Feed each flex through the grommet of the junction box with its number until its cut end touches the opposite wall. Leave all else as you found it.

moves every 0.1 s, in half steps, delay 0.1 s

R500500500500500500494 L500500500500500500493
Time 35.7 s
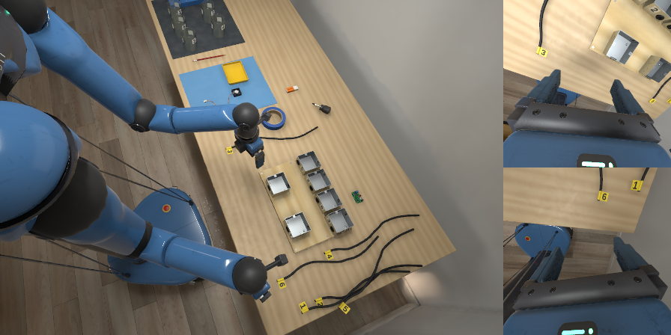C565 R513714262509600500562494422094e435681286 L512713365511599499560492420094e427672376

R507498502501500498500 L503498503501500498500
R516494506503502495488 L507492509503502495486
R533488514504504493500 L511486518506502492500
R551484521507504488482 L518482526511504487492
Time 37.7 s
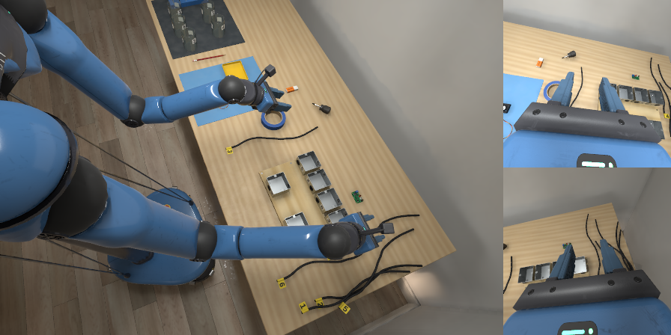C565 R601684297577558526533499405048e479672283 L540684403577556530536500407048e419676382

R516494506503502495500
L498498499
R500498500
hold
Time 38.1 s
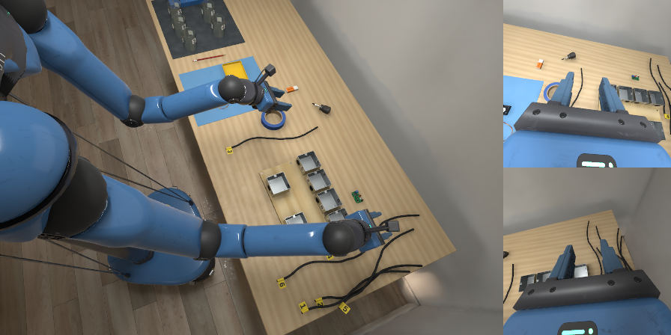C565 R603684297578556526532500405048e480671284 L540683403577556530536500407048e418676382

hold
R503498497 L495500504500498500500
R511496495500496500500 L488498508500496500500
R520490490500492500500 L476494517500492500500
R531486483500488500500 L460492528500488500500
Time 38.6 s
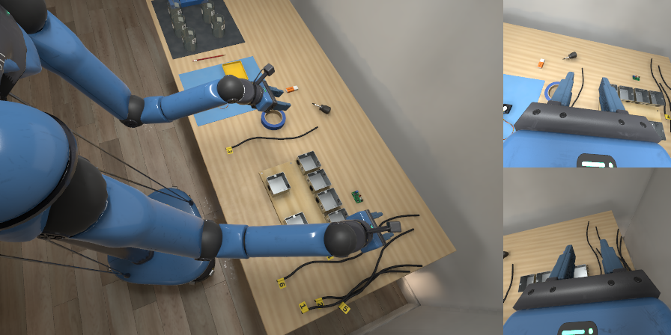C565 R605683297578556528534500406048e483670283 L538683404577556532538500408048e417677382

R542482478500484500500 L445490540500482500500
R551478475501480502500 L430488548500478500500
R551478474499482502500 L422486555500476500500
R544480478498484501500 L418484558500474500500
